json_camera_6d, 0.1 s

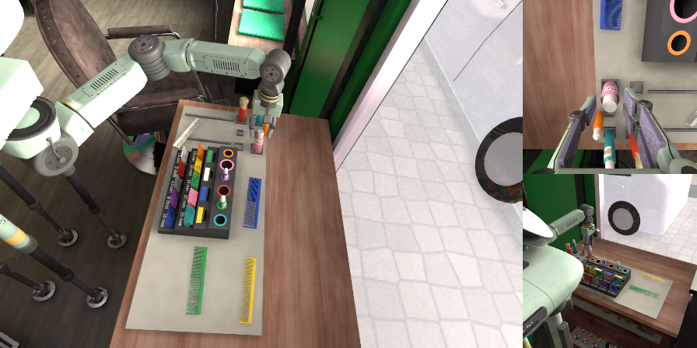R -1 -139 948, -15 56 81, -99 -11 -11, 43. Base. Camera 798, 16 -56 -81
{"arm": {"position": [-0.001, -0.139, 0.948], "rotation": [-0.029, 0.819, -0.574, -0.988, -0.112, -0.109], "gripper": 0.043}, "base": [0.000, 0.000, 0.000]}

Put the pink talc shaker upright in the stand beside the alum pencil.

{"arm": {"position": [-0.004, -0.128, 0.964], "rotation": [-0.029, 0.819, -0.574, -0.988, -0.112, -0.109], "gripper": 0.043}, "base": [0.000, 0.000, 0.000]}
